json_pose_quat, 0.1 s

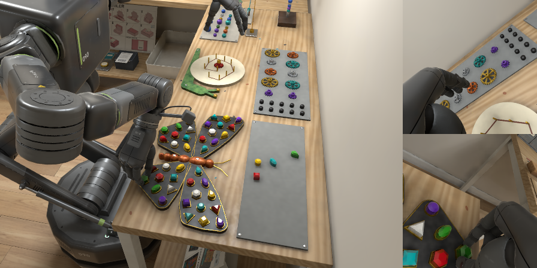R 334 -288 807, 0 0 -100, -27 -96 0, 6, tips 15 31 125, 16 60 126, 7 44 66, -9 41 59, -22 41 53. L 449 231 961, 0 0 -100, -100 0 0, 96, tips 15 12 123, 21 -106 124, 4 -106 125, -13 -107 122, -28 -104 102. Base. Camera 583 -776 1467, -15 71 -69, 98 20 0
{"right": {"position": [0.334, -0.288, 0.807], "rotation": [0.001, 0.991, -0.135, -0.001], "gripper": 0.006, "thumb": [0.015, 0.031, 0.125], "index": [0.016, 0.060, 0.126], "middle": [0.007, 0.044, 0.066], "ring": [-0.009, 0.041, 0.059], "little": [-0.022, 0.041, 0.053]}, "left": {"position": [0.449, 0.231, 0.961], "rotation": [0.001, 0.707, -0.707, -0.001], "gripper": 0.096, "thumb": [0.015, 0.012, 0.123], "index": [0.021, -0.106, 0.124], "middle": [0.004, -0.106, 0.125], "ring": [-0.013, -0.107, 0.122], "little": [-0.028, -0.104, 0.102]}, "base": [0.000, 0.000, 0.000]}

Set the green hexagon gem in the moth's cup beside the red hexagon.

{"right": {"rotation": [0.001, 0.991, -0.134, -0.001], "gripper": 0.000, "thumb": [0.015, 0.035, 0.124], "index": [0.016, 0.056, 0.125], "middle": [0.006, 0.044, 0.066], "ring": [-0.010, 0.041, 0.060], "little": [-0.021, 0.041, 0.054]}}
